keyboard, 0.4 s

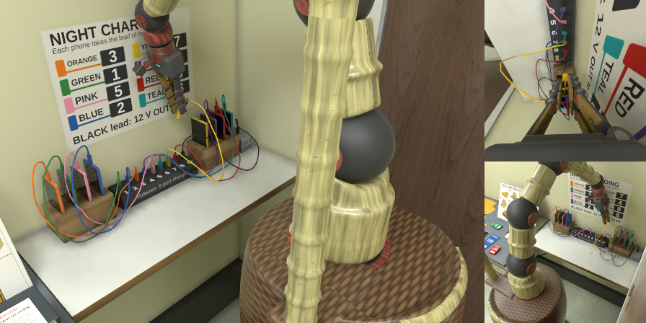R -177 467 1102, 13 96 25, -72 -8 69, 11. Base. Camera 695, 0 51 86, 100 0 0

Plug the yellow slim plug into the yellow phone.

> d40 f9 w53 k1 l3 x8
